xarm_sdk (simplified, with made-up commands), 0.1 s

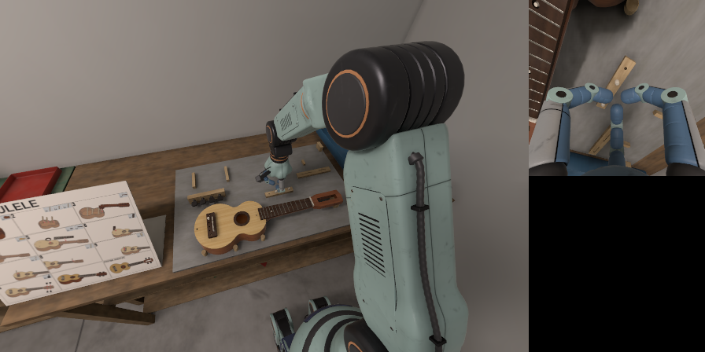R 469 29 72, 0 1 -100, 100 0 0, 14, tips 0 -15 133, 12 7 132, -13 8 133. Base. Camera 48 190 667, 62 -16 -77, -26 -97 0
arm.set_servo_cartesian([469.5, 29.1, 72.0, -179.9, -0.3, 90.1])
arm.set_gripper_position(81)
arm.move_thumb(0.0, -14.6, 132.9)
arm.move_index(12.3, 7.3, 132.4)
arm.move_middle(-13.3, 7.6, 132.6)
base.move(0.0, 0.0, 0.0)

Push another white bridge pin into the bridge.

arm.set_servo_cartesian([469.6, 28.8, 51.5, -180.3, 0.0, 90.1])
arm.set_gripper_position(83)
arm.move_thumb(0.0, -14.3, 132.8)
arm.move_index(12.1, 7.2, 132.6)
arm.move_middle(-13.1, 7.6, 132.5)
base.move(0.0, 0.1, 0.0)
